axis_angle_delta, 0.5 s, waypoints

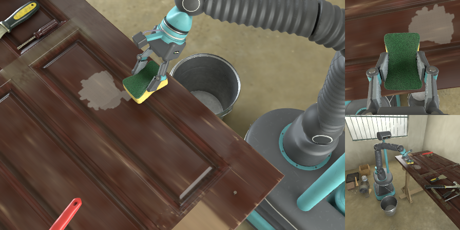R 420 380 891, 3 59 -81, 99 -12 -5, 47. Camera 0 769 1892, 28 -33 -90, -71 -70 4

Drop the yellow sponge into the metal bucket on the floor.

position: 3.1 -12.3 -1.3; rotation: -0.59 0.37 -0.72 16.7; gripper: 4.6
